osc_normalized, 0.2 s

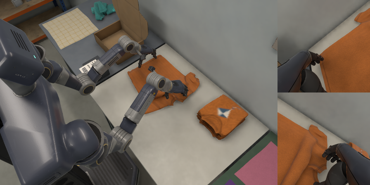R 580 -75 54, 0 0 -100, 98 -20 0, 68, tips 14 5 124, 21 89 125, 4 88 125, -13 89 122, -28 90 109. L 617 204 47, 0 0 -100, -100 0 0, 96, tips 15 12 123, 21 -106 124, 4 -106 126, -13 -107 121, -28 -104 103. Base. Camera 117 -515 1046, 27 48 -83, 80 -60 -8

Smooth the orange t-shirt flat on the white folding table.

[0.006, 0.005, -0.082, -0.002, 0.002, -0.012, -0.44, 0.000, 0.000, 0.000, 0.000, 0.000, 0.000, 0.000, 0.000, 0.000, 0.000, 0.000, 0.000, 0.000, 0.000, 0.000, 0.000, 0.000, -0.061, -0.001, -0.015, -0.001, -1.00, 0.000, 0.000, 0.000, 0.000, 0.000, 0.000, 0.000, 0.000, 0.000, 0.000, 0.000, 0.000, 0.000, 0.000, 0.000, 0.000, 0.000, 0.000]
